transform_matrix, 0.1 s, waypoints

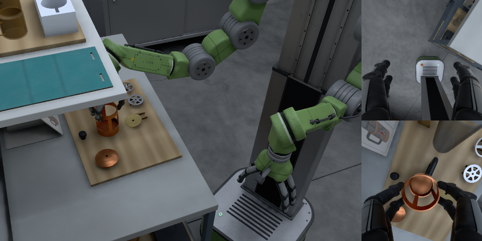R 495 -453 959, 1 -17 -98, -100 0 -1, 66, tips 19 -43 146, 18 39 146, -18 39 146, -18 -42 146. L 435 144 986, 1 -2 -100, -2 -100 1, 126, tips 18 74 147, 18 -74 147, -18 -74 147, -18 74 147. Base. Camera 1134 372 1901, -57 -44 -69, -65 76 4
right matrix: -0.001 -1.000 0.005 0.495 -0.985 0.000 -0.174 -0.453 0.174 -0.005 -0.985 0.959; gripper: 0.066; thumb: 0.019 -0.043 0.146; index: 0.018 0.039 0.146; middle: -0.018 0.039 0.146; ring: -0.018 -0.042 0.146
left matrix: 1.000 -0.015 0.013 0.435 -0.015 -1.000 -0.015 0.144 0.014 0.015 -1.000 0.986; gripper: 0.126; thumb: 0.018 0.074 0.147; index: 0.018 -0.074 0.147; middle: -0.018 -0.074 0.147; ring: -0.018 0.074 0.147
base: 0.000 0.000 0.000

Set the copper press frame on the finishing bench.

right matrix: 0.009 -1.000 0.000 0.496 -0.984 -0.009 -0.176 -0.451 0.176 0.002 -0.984 0.974; gripper: 0.051; thumb: 0.018 -0.024 0.144; index: 0.018 0.009 0.139; middle: -0.018 0.009 0.139; ring: -0.018 -0.009 0.139
left matrix: 1.000 -0.015 0.015 0.435 -0.015 -1.000 -0.016 0.144 0.015 0.016 -1.000 0.987
base: 0.000 0.000 0.001
